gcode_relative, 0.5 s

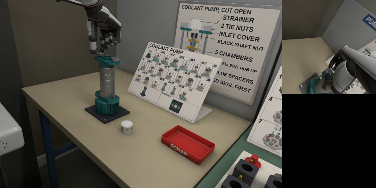R 533 -34 254, 1 -1 -100, 90 43 0, 11, tips 24 42 155, 25 88 157, 9 62 105, -14 58 93, -30 55 84. Base. Camera 46 -711 457, 68 61 -41, 69 -72 7

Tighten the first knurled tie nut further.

G91 G1 X0.1 Y0.7 Z-1.2 A0.0 B0.0 C-5.0 S0.0
M100 (thumb) 0.4 2.2 -0.9
M100 (index) 1.8 -5.4 -1.5
M100 (middle) 0.1 -0.3 -2.6
M100 (ring) 0.1 -0.1 -3.2
M100 (little) -0.4 1.1 -1.9
